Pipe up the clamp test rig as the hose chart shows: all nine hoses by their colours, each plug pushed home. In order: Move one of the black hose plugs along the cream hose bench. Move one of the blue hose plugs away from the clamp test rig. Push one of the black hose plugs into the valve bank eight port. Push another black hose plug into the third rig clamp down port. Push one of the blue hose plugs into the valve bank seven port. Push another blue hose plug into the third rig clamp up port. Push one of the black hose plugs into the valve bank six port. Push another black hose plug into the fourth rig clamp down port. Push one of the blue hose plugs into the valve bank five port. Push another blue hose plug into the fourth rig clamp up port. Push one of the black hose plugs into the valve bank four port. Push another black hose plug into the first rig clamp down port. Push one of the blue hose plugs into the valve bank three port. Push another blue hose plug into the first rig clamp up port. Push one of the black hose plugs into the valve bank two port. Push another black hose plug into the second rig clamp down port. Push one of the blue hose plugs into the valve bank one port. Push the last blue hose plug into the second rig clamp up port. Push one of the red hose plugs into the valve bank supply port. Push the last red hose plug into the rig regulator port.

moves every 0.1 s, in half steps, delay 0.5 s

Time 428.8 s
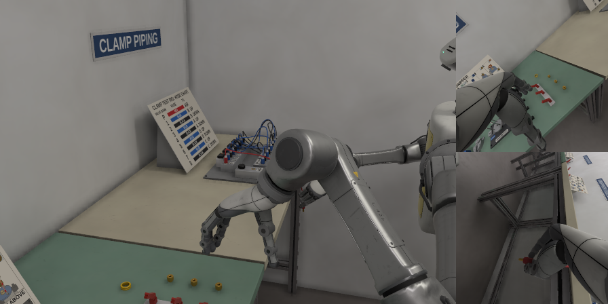C519 R572682622450576541437501422002t516537634i517565636m507547580r489544571e695631630 L506606417500600500589500455104t509510633i525388635m507387635r489387631e577612359

Rt504535483m500500497r500500497
R502494500t504535483m500500497r500500497
R506470497500500502500t504535483m500500497r500500497
R510444496503500504500t504535483m500500497r500501497
R513418496503502506500t504535483m500500497r500501497
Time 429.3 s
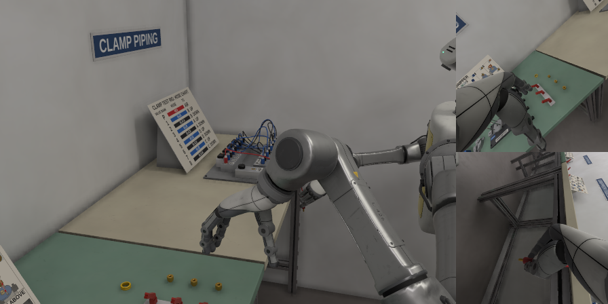C519 R572682622450576541437501422000t517539634i517562635m507547577r489544569e695631630 L506606417500600500589500455104t509510633i525388635m507387635r489387631e577612359

R515404495503502506500t504535483m500500497r500501497e516442522
R515394493503502506500t504535483m500500497
R511390492503504506500t504535483m500500497r500501498
R504390485503510504500t504535483m500501498
R495392481503516504500t504535483m500501498r500501499
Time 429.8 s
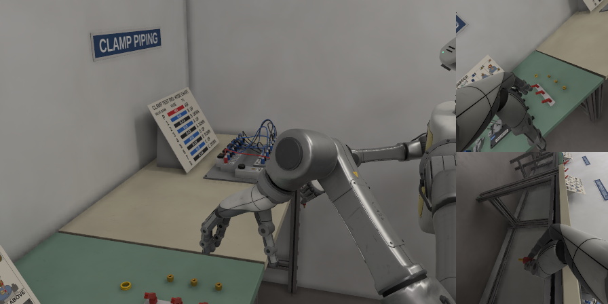C519 R574674621449575542437501422000t517540634i518562635m507547573r489544564e698626632 L506606417500600500589500455104t509510633i525388635m507387635r489387631e577612359

R483394474502522502500t504535483e448478525
R471396471500528502500t504535483e414488529
R449406474500528502500t504535483e377500530
R430422484500526500500t504535483e356508525
R412448495498518500500t504535483e358510513
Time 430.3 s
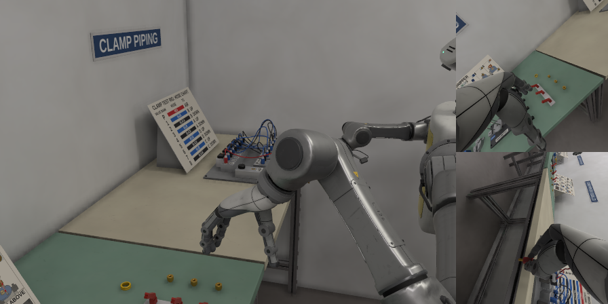C519 R576646619448571547432500426000t517540634i518562635m507548568r489546561e698613638 L506606417500600500589500455104t509510633i525388635m507387635r489387631e577612359

R399470505498510502500t504535483e374514500
R395488514t504535483e393518490
R394496519501502504500t504535483e404518484
R394504519t504535483e411516481
R398512518t504535483e421514479
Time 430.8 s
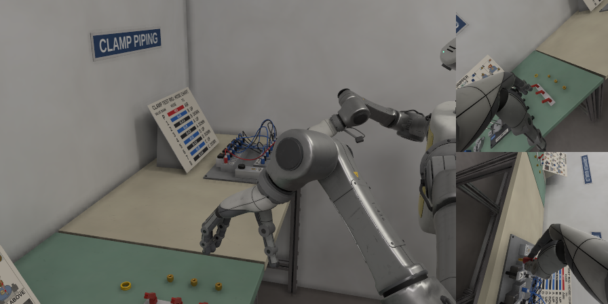C519 R563622614460571558417500444000t517540634i518562635m507549568r489546560e667612644 L506606417500600500589500455104t509510633i525388635m507387635r489387631e577612359

R418532516t504535483
R443552512501500504500t504535483
R473556507t504535483
R494550503t504535483
R503532504t504535483
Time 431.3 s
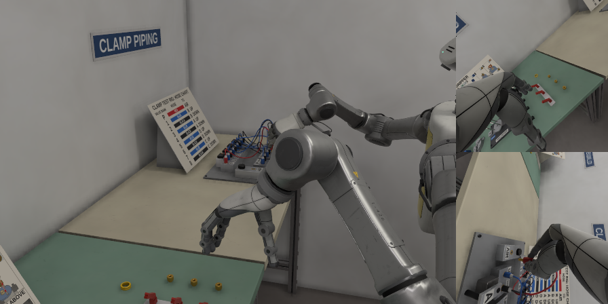C519 R537620617462571560415499447000t517540634i518562635m507549568r489546560e645615641 L506606417500600500589500455104t509510633i525388635m507387635r489387631e577612359

R504516501t504535483
Rt504535483
Rt504535482
R502500502t504535482
Rt504535483
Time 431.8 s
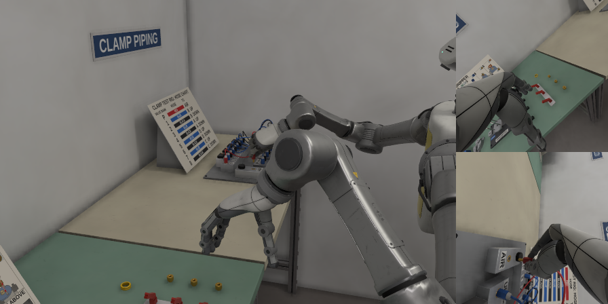C519 R524632620461570560415498447000t517540634i518562635m507549568r489546560e638622636 L506606417500600500589500455104t509510633i525388635m507387635r489387631e577612359

Rt504535483
Rt504535483
R502504502t504535483
R502510502498502502500t504535483
R503514504t504535483
